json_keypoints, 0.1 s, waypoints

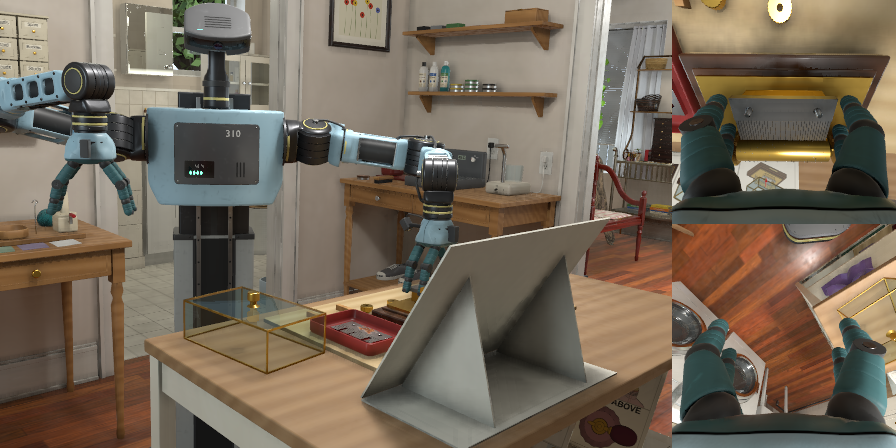R 447 -235 241, 0 0 -100, 7 100 0, 112, tips 19 -66 131, 19 66 131, -19 66 131, -19 -66 131. L 462 425 85, 3 1 -100, -54 84 -1, 112, tips 18 67 131, 19 -67 130, -19 -66 131, -19 67 131. Base. Camera 1703 -63 435, -96 21 -18, 21 98 3
{"right": {"points": [447.1, -234.8, 360.7, 442.4, -300.5, 240.7, 451.4, -169.1, 240.7], "thumb": [18.6, -65.9, 131.2], "index": [18.6, 65.7, 131.2], "middle": [-18.6, 65.7, 131.2], "ring": [-18.6, -65.7, 131.2]}, "left": {"points": [459.1, 423.7, 204.6, 426.8, 480.1, 84.1, 497.7, 369.1, 85.2], "thumb": [18.4, 66.7, 130.7], "index": [18.6, -66.9, 130.4], "middle": [-18.6, -65.8, 130.8], "ring": [-18.6, 66.8, 130.5]}, "base": [0.0, 0.0, 0.000]}

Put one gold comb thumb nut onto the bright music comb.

{"right": {"points": [447.1, -234.7, 360.7, 442.5, -300.4, 240.7, 451.2, -169.0, 240.7]}, "left": {"points": [459.6, 423.3, 229.3, 427.4, 479.6, 108.8, 498.2, 368.6, 110.0], "thumb": [18.4, 66.6, 130.7], "index": [18.6, -66.8, 130.5], "middle": [-18.6, -65.7, 130.9], "ring": [-18.6, 66.7, 130.6]}, "base": [-0.1, -0.4, -0.001]}
